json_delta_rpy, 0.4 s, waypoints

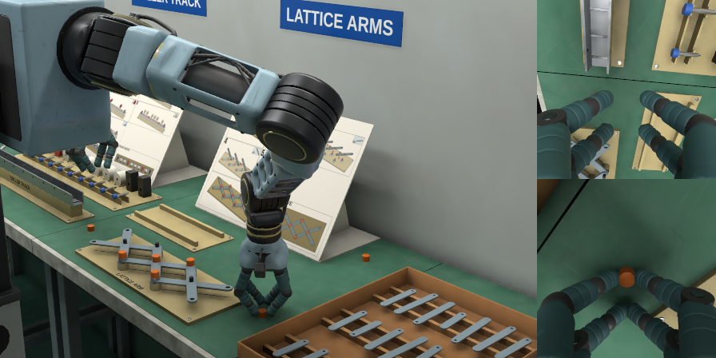R 317 -259 16, 5 6 -100, -70 72 0, 12, tips 19 -13 131, 19 14 131, -19 6 130, -19 -6 130. L 328 335 131, 2 -14 -99, 100 9 0, 23, tips 19 20 131, 19 -20 131, -19 -20 132, -19 20 131. Base. Camera -491 -1167 662, 63 70 -32, 74 -67 1

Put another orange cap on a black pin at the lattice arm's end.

{"right": {"position": {"x": -5.2, "y": 18.8, "z": 29.7}, "rotation": {"roll": 0.0, "pitch": -0.1, "yaw": 0.0}, "grip": 0.00, "thumb": {"thumb_x": 0.0, "thumb_y": 8.5, "thumb_z": -2.8}, "index": {"index_x": 0.0, "index_y": -14.3, "index_z": -5.7}, "middle": {"middle_x": 0.0, "middle_y": -11.3, "middle_z": -5.5}, "ring": {"ring_x": 0.0, "ring_y": 10.3, "ring_z": -5.6}}, "left": {"thumb": {"thumb_x": 0.0, "thumb_y": -0.3, "thumb_z": 0.2}, "index": {"index_x": 0.0, "index_y": -0.7, "index_z": 0.0}, "middle": {"middle_x": 0.0, "middle_y": -0.5, "middle_z": -0.2}, "ring": {"ring_x": 0.0, "ring_y": 0.5, "ring_z": -0.1}}, "base": {"forward": -0.1, "left": 0.0, "turn_left": 0.0}}
